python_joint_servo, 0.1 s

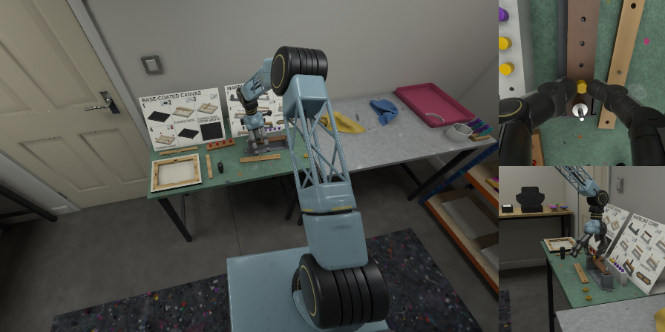R joints 1 61 12 75 -25 54 -164, 842 33 95, -9 -17 -98, -99 -8 11, 9, tips 0 -17 176, 30 110 168, 0 15 178, -30 110 168. Torso joints 607. Camera 14 193 954, 60 -8 -80, -14 -99 0
arm.servo_j([0.024, 1.062, 0.213, 1.305, -0.439, 0.943, -2.856])
arm.gripper.move(0.009)
arm.move_thumb(0.000, -0.017, 0.176)
arm.move_index(0.030, 0.110, 0.168)
arm.move_middle(0.000, 0.015, 0.178)
arm.move_ring(-0.030, 0.110, 0.168)
torso.move(0.607)

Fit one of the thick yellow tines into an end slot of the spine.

arm.servo_j([0.025, 1.063, 0.213, 1.304, -0.439, 0.944, -2.857])
arm.gripper.move(0.010)
arm.move_middle(0.000, 0.016, 0.178)
